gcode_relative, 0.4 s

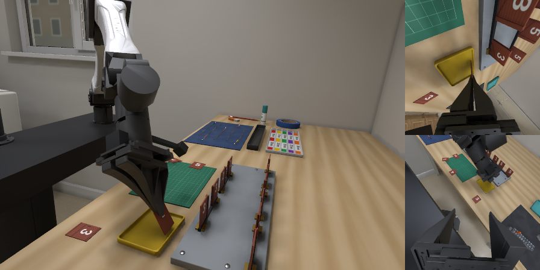R 224 -217 200, 52 48 -71, 71 -70 5, 75. L 458 -113 44, 39 -56 -74, 87 -5 50, 0. Camera 604 -447 278, -23 93 -28, 97 25 6

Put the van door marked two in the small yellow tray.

T2 G91 G1 X-2.3 Y-0.3 Z-2.6 A0.1 B0.8 C-0.2 S0.0
